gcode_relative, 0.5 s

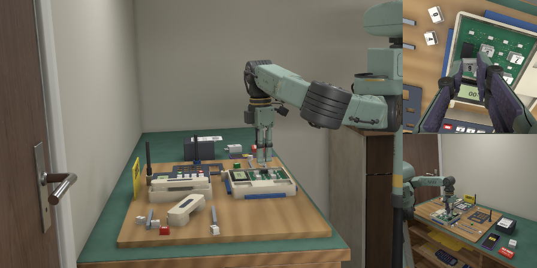R 547 -66 92, 0 -1 -100, -25 97 0, 19. Base. Camera 745 1412 436, -1 -98 -18, -100 2 -5

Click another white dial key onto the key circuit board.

G91 G1 X0.5 Y20.5 Z-7.0 A0.2 B-0.2 C-11.3 S13.6
